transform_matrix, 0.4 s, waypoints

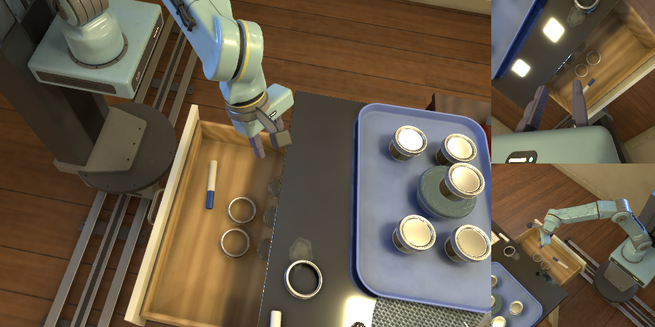R 580 -389 344, 34 -24 -91, -58 -81 -1, 39. Camera 584 -719 922, -4 46 -89, 98 19 5
matrix: 0.737 -0.581 0.344 0.580 -0.531 -0.814 -0.236 -0.389 0.417 -0.008 -0.909 0.344; gripper: 0.039

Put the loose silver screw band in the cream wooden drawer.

matrix: 0.590 -0.552 0.590 0.673 -0.392 -0.834 -0.388 -0.490 0.706 -0.002 -0.708 0.268; gripper: 0.034
